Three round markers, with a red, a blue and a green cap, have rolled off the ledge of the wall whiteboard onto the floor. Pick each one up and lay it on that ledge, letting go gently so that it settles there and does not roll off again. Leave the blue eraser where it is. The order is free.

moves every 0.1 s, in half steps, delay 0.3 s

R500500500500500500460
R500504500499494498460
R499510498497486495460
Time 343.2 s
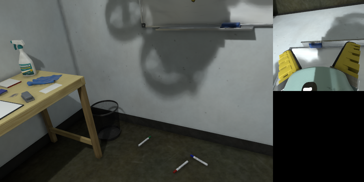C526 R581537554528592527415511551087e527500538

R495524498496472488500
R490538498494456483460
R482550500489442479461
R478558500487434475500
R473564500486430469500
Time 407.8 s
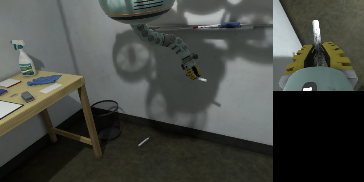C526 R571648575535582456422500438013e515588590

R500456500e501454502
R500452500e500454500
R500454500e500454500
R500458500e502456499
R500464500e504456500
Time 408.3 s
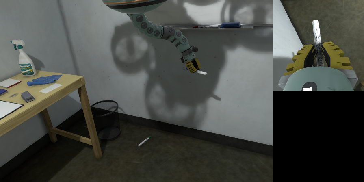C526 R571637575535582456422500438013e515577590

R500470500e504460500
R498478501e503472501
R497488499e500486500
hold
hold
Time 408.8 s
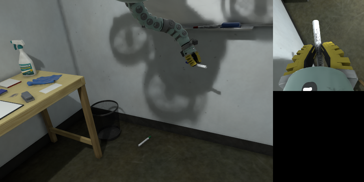C526 R571627575535582456422500438013e516566590

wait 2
R486496512500498500500
R470494529500494500500
R445490555500490500500
R435480574502486499500
R422474585504482498500
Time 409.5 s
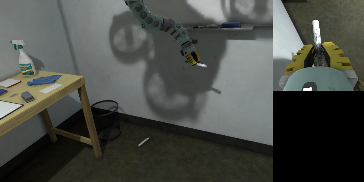C526 R570626575536582456422500438013e515564590

R423466582503480496500
R427458580503476496500
R431450580504476495500
R436440578504474495500e422472522
R439434574503474496500
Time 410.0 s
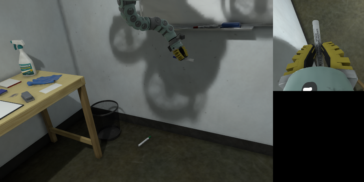C526 R553621592542583463431503428013e496565596

R449422571503474496500
R458414567504474495500
R469408563505474497500
R480404562504476498500
R494402564504478498500
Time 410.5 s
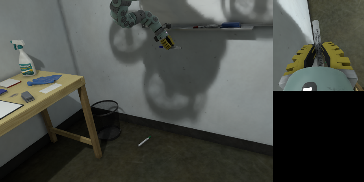C526 R538605611551582476448508415013e477558601

R509406570504480498500e506462555
R528426580504482498500e518458574
R539448590502486499500e535464581
R545480583502492499500
R539506568
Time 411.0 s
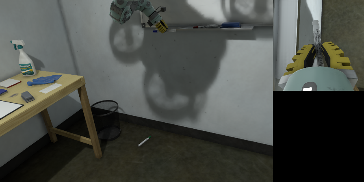C526 R534582627556582491467512407013e473549607

R528518546
R517516529
R507510514502498499500
hold
hold
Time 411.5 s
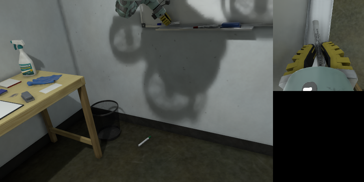C526 R543577645557582495472513405013e482544622

hold
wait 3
R502500504
R504502507
R504504507
R504506507
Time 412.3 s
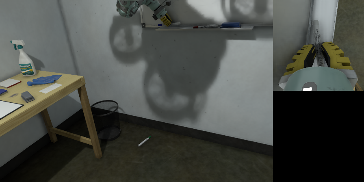C526 R544579647557582496473514405013e483545623

R503508505
R503508505
R502508504
R501508502
R500508500
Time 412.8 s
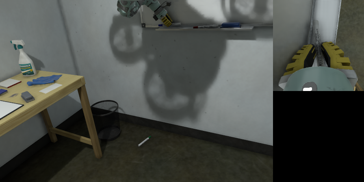C526 R544580648557582496473514405013e485545623

R500508500
R500508500
R500508500
R500508500
R500506500
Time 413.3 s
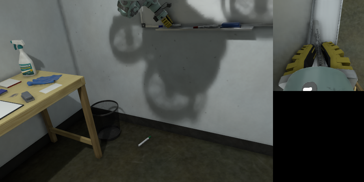C526 R545582649557582496473514405013e485545623

R500506500
R498508501
R500500500
hold
hold
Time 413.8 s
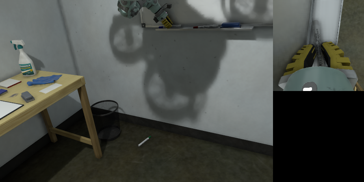C526 R545583649557582496473514405013e485546623

hold
hold
hold
R500500500500500500513
hold
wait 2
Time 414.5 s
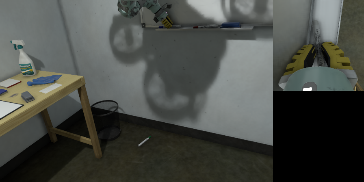C526 R545583649557582496473514405013e485546623

hold
R499496498499502498497
R498488496
R497478495
R496470493
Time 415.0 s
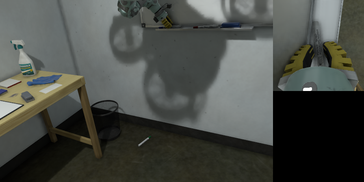C526 R545583649557582496473514405024e485546623

R490464480
R480460465
R466470443
R455480431500500500514e446498456
R448500468498490496500e440498461
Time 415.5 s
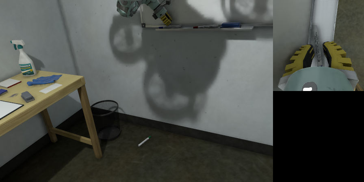C526 R543576646558582495473514405023e484544623

R442516532498474492500
R433528575500464491500
R428532578501462493500
R422538567501462493500
R417542561502462495500
